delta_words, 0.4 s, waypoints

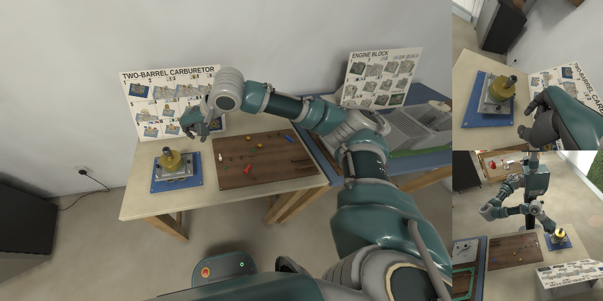R -98 374 346, 1 100 9, -94 -2 33, 10, tips 15 29 124, 15 65 125, 6 44 74, -10 40 66, -21 39 60. Base. Head -10 52. Camera 547, 0 79 61, 100 0 0

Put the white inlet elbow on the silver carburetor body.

R right 68 down 71 away 18 tipnear 2 ccw 17 tipright 1t500500500i500500501m500500500r500500500l501500500 B500500500
